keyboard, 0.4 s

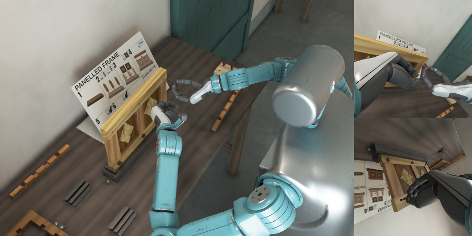R 0 998 1022, -83 -1 55, -45 59 -67, 6, tips 15 36 124, 24 57 125, 6 57 125. L -12 994 913, 50 38 78, 84 1 -54, 4, tips 16 -37 125, 21 -56 125, 4 -57 125. Base. Camera 1239, 0 76 65, 100 0 0

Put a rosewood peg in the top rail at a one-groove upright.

R> a5 w3 i1 q1 x6
